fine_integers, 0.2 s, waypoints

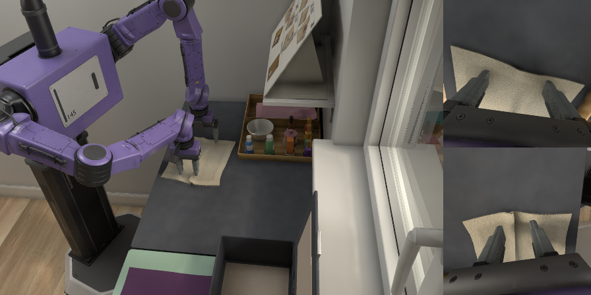R 392 124 807, 0 0 -100, -93 -36 0, 44. L 330 316 786, 0 0 -100, 94 35 0, 94. Base. Camera 1075 -710 1829, -41 63 -66, 87 49 -7
39169,12407,80663,25846,-17816,-15,4435,33000,31612,78611,17880,25809,40,9400,0,0,0

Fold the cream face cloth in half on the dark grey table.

39179,12418,80050,25847,-17815,-10,4435,33266,31785,78595,17884,25829,13,7200,2,-1,-2
